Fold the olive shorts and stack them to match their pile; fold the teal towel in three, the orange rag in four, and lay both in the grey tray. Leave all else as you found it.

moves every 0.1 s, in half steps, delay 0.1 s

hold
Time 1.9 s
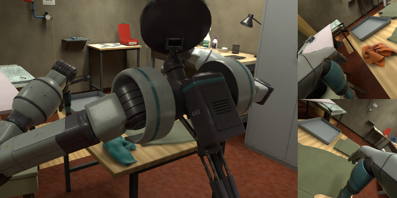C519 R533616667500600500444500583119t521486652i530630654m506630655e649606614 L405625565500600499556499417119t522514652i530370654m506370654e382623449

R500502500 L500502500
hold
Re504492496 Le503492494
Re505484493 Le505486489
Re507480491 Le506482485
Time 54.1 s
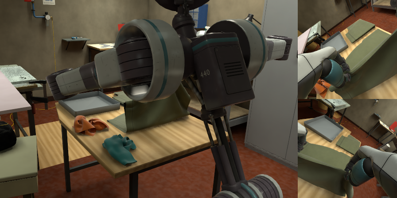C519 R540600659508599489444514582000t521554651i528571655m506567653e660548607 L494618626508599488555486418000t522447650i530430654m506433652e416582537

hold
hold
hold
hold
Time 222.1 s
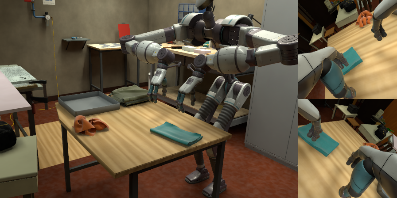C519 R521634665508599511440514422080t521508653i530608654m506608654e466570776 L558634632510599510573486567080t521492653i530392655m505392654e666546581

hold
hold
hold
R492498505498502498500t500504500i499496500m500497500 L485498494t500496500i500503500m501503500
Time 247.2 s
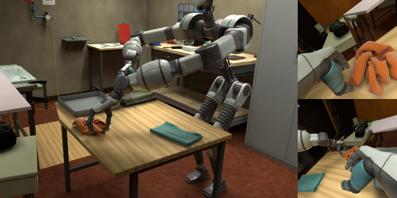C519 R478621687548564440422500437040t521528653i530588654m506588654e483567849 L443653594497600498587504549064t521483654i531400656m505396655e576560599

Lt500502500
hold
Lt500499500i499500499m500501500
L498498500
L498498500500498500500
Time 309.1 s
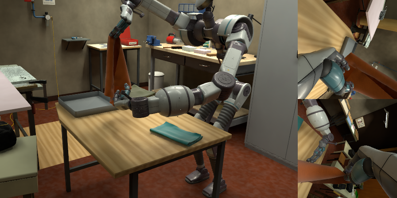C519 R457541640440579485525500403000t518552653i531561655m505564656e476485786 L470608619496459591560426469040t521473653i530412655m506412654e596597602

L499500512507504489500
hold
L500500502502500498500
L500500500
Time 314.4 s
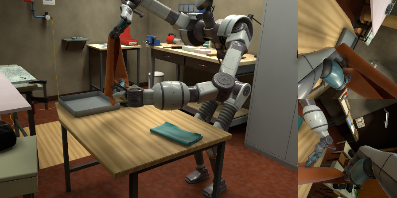C519 R457541640440579485525500403000t518552653i531561655m505564656e476485786 L465602636494455589553423464000t523447648i530428652m506429651e596599603

L496504500t502484494i499516495
L498504500t502483493i499516494m500503499
L498506500i499517494m500503500
Lt502482493
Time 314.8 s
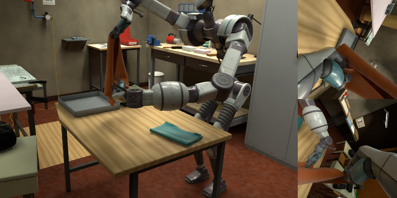C519 R457541640440579485525500403000t518552653i531561655m505564656e476485786 L464603636494455589553423464000t523446649i530428653m506433650e595599604

Li499518494
Lt502481492i499519493m500503499
Lt502480491
Li500520492m501504499
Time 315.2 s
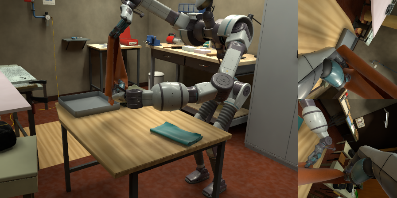C519 R457541640440579485525500403000t518552653i531561655m505564656e476485786 L464603636494455589553423464000t522446650i529428654m506434651e595599604

hold
Lt503479491
hold
hold
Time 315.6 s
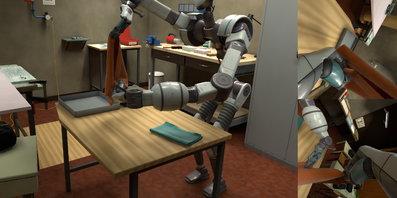C519 R457541640440579485525500403000t518552653i531561655m505564656e476485786 L464603636494455589553423464000t522447650i529428654m507434651e595599604

hold
Li500521492
hold
Lt503478491m500504499
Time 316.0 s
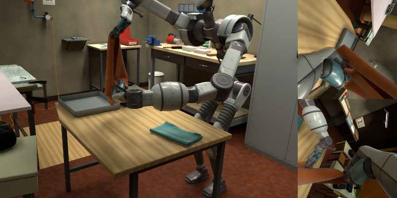C519 R457541640440579485525500403000t518552653i531561655m505564656e476485786 L464603636494455589553423464000t522447650i529428654m507434651e595599604

Lm500505498
hold
Lt503477490i500522491
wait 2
Lm500505498
hold
Lm500505498
hold
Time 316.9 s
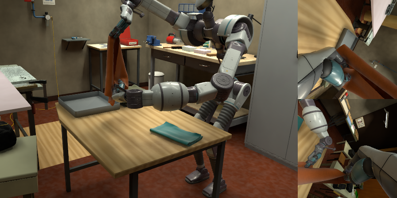C519 R457541640440579485525500403000t518552653i531561655m505564656e476485786 L464603636494455589553423464000t523446651i530428655m506436652e595599604

Li499523491
hold
hold
Lt502476489m501505498
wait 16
R500502500498504496500 L509498491494500503500
R500504502497508494500 L518496480490500503500
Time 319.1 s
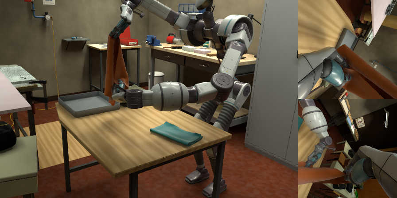C519 R457541640440579485525500403000t518552653i531561655m505564656e476485786 L464603636494455589553423464000t523447651i532429655m507436652e595599604

R500506502497508494500 L525492473488498505500e528480477
R500506502497508494500 L527494475487498505500
R500508504497510492500 L527492475485498506500
R501508506497512492500 L524492479485498506500
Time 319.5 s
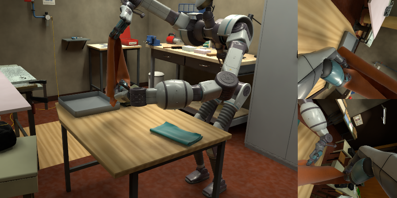C519 R457542640443581487519497402000t518552653i531561655m505564656e476485786 L469602631495462592556422471000t523447651i532429655m507436652e600596600

R501508508497512492500 L520490484483498508500
R501510508497514490500 L521490488483498508500
R501512510497514490500e502496504 L519490490483498508500
R501512514497514490500 L519490492481498508500
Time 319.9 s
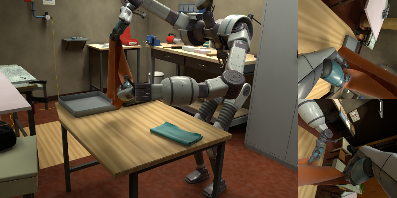C519 R457544642447584490509494401000t519552653i531561655m505564656e475486786 L474601628495473596560422482000t523447651i532429655m507436652e606593596

R502510518497514490500 L519488494479498508500
R502512520497516488500 L519488494479498508500
R502514522497516488500 L520488496479498508500
R505516526497516488500 L520488498479498508500
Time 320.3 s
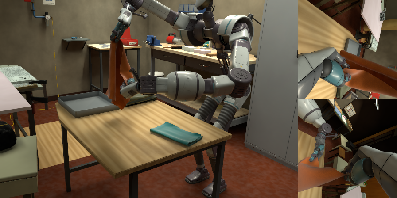C519 R458547645453588493498491400000t519552653i531561655m505564656e475486789 L478600626494488599565424494000t523446651i532429655m507436652e612589592

R505516528497516488500 L520486498479498510500
R505516530497518488500 L520486500477498511500
R505518532497518488500 L520484500477498511500
R505518532495518488500 L518484502477498511500e535472484
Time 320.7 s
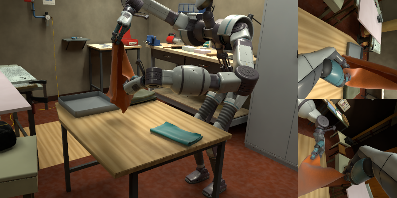C519 R459550651460592496485489402000t519551653i531561655m505564656e475488793 L482598626493503600570429507000t523446651i532429655m507436652e619585589

R506518534495518487500 L518486502477496511500
R505518532497518486500e499506526 L518484502475496511500
R505520532497518486500e501504524 L519484504475498509500
R505520530497518486500 L519482504475498509500
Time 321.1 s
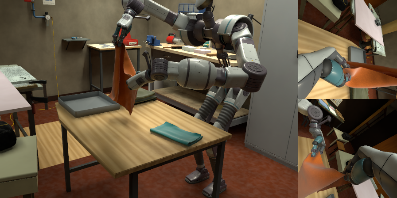C519 R461555658468595497471488405000t519551653i531561655m505564656e474490799 L486596627490520597575437521000t523446651i532429655m507436652e627580586

R505522528497518486500 L517484506477498511500
R503522526497518488500 L517484506477496511500
R503522524497518488500 L517484506477496511500
R505524526497518486500 L517482506477498511500
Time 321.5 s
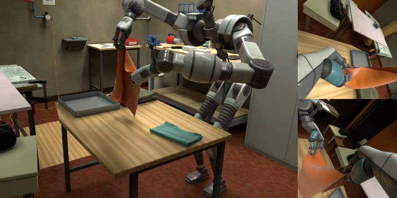C519 R462559664477597498458488410000t519551653i531561655m505564656e474492803 L489593627486536592579448533000t523446651i532429655m507436652e633575584

R505524524495518487500 L517482508477498511500
R505524524495518488500 L517482508477498509500
R505524524497516488500e500508516 L515482508477498509500
R502524522497516488500 L515482508479498510500
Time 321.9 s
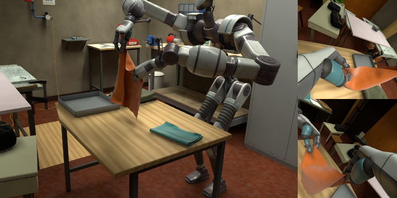C519 R463564669486599496445489417000t519551653i531561655m505564656e473496807 L492590628481550584581460542000t523446651i532429655m507436652e639571582

R504524520497516488500 L515482508479498510500
R504524520497516488500 L515484506479498508500
R504522520497516490500 L513484509481498508500
R502524520497516490500 L513486509483498508500
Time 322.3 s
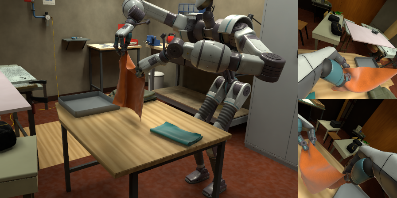C519 R465569674494600495435492424000t519551653i531561655m505564656e472498811 L495587629475561575583474549000t523446651i532429655m507436652e644567582

R504524518497514490500 L513486509483498508500e516484498
R504522516497512490500 L511486509483498508500e516480496
R504520516497512490500 L511486509483498506500e514484497
R502520516497512492500 L511486507485498506500
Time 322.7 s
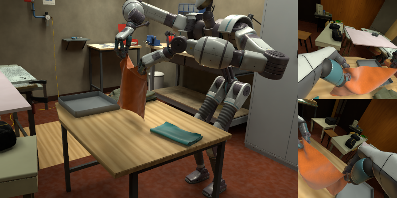C519 R466574677501600493427495431000t519551653i531561655m505563656e472502814 L498584631470569566583485553000t523446651i532429655m507436652e647563581

R501518514497512492500 L509486507487498505500
R503520514497510492500e499510512 L509488507487498505500
R503518512497510492500e501504510 L507490507487500505500
R501514510497508494500 L507490507488500505500
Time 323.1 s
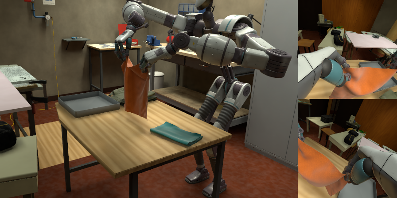C519 R466578680506599490422498438000t519551653i531561655m505563656e472504817 L500582632466574557583495556000t523446651i532429655m507436652e649562581

R501510506500506496500 L504494504
hold
L500500498500500500500
hold
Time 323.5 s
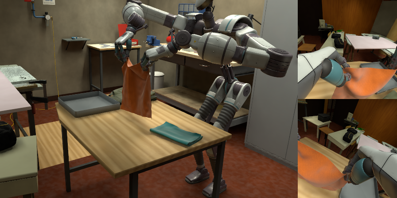C519 R467580682508599489419500441000t519551653i531561655m505563656e472505818 L500580633464576553583500556000t523446651i532429655m507436652e650561581

L500500500
hold
hold
hold
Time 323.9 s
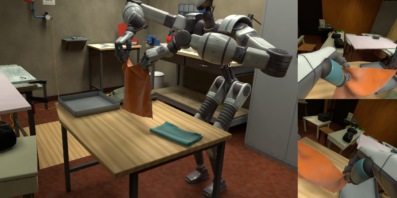C519 R467580682508599489419500441000t519551653i531561655m505563656e472505817 L500580632464576553583500556000t523446651i532429655m507436652e650561581

hold
hold
hold
hold
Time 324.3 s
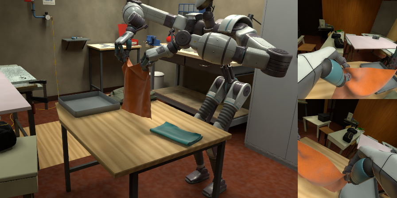C519 R467580682508599489419500441000t519551653i531561655m505563656e472505817 L500580632464576553583500556000t523446651i532429655m507436652e650561581

hold
hold
hold
hold
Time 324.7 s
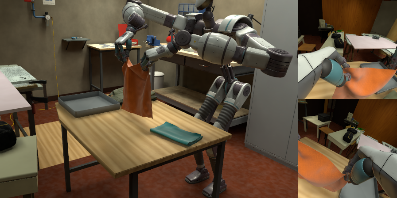C519 R467580682508599489419500441000t519551653i531561655m505563656e472505817 L500580632464576553583500556000t523446651i532429655m507436652e650561581

hold
hold
hold
hold
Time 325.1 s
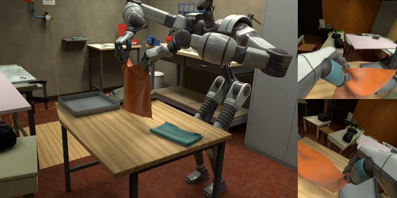C519 R467580682508599489419500441000t519551653i531561655m505563656e472505817 L500580632464576553583500556000t523446651i532429655m507436652e650561581

hold
hold
hold
hold
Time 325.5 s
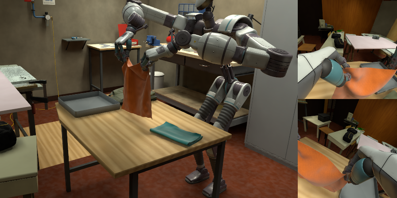C519 R467580682508599489419500441000t519551653i531561655m505563656e472505817 L500580632464576553583500556000t523446651i532429655m507436652e650561581

hold
hold
R515500512 L517500512
R533500527 L535502522498500498500
R542500534 L543500530
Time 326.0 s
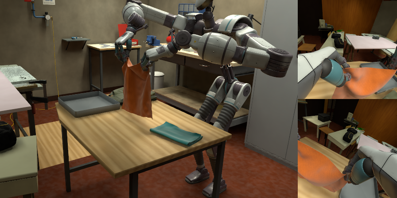C519 R468581682509599489419500441000t519551653i531561655m505563656e472505818 L501581633464576553583500556000t523446651i532429655m507436652e651561581

R542500534e509498525 L544498532498500498500
R540502532500500500500 L541502528498500498500
R537504528 L539506526498502498500
R535504528 L539508526498502498500
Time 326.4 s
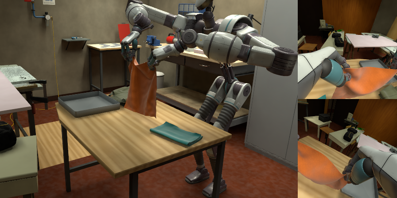C519 R477581690508599488419500441000t519551653i531561655m505563656e474506824 L511581639464578552582500557000t523446651i532429655m507436652e657560581

R535504526 L537508524498500496500
R533506527e506502517 L535508524498500496500
R529508523e506498515 L530510521496500496500
R524508520 L526512517
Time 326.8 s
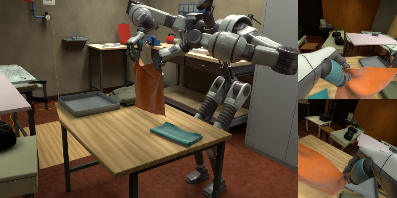C519 R484582695508599488419500441000t519551653i531561655m505563656e475507829 L519582644466579550582500557000t523446651i532429655m507436652e663559582

R518508514 L520514514498502498500
R511510509 L511514509498502496500
R505512506 L504516504498500496500
R496522498502500498500 L496524498
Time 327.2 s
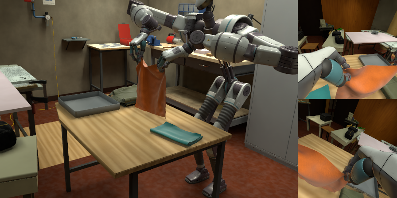C519 R488583698508599489419500441000t519551653i531561655m505563656e475508831 L523585647467581548583500556000t523446651i532429655m507436652e665558583

R487532491 L489534491500500498500
R478542484502500498500 L478544484502500496500e486512498
R472550479502500498500e487512473 L472550481
R469552477502500496500 L468552479502500498500
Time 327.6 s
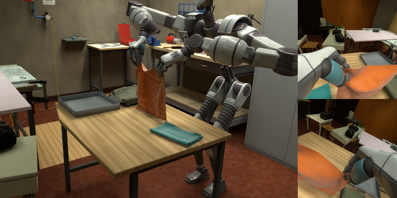C519 R486590697509599490419501441000t519551653i531561655m505563656e474511829 L521592646469582548583498556000t523446651i532429655m507436652e663561583

R467550477 L469552477502500498500
R468546479502500498500 L469544477502500498500
R468542479502500498500 L469540477
R467538477e489512475 L467538477502498498500
